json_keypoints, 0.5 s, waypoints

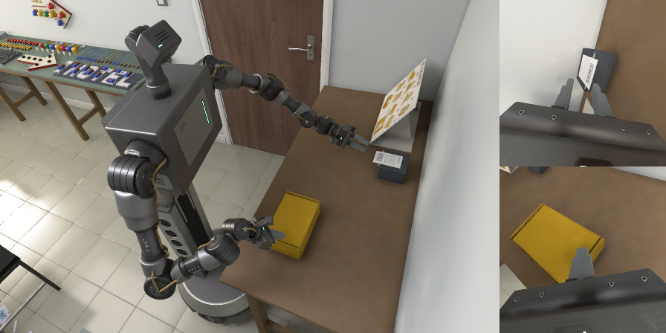R 422 -111 917, 57 44 -69, 61 -80 0, 0. L 676 438 894, 93 -26 -25, -25 4 -97, 34. Base. Camera 622 -677 1944, -30 62 -73, 94 30 -13
{"right": {"points": [353.7, -163.7, 1000.4, 416.3, -103.4, 917.0, 428.4, -119.3, 917.0]}, "left": {"points": [564.3, 469.0, 924.3, 669.3, 438.9, 867.7, 683.0, 436.8, 920.3]}, "base": [0.0, 0.0, 0.000]}

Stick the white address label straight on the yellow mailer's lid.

{"right": {"points": [354.9, -164.2, 999.6, 417.3, -103.8, 916.2, 429.4, -119.7, 916.1]}, "left": {"points": [624.2, 457.4, 891.4, 728.9, 427.6, 834.2, 742.8, 425.2, 886.7]}, "base": [-0.1, 0.0, 0.000]}
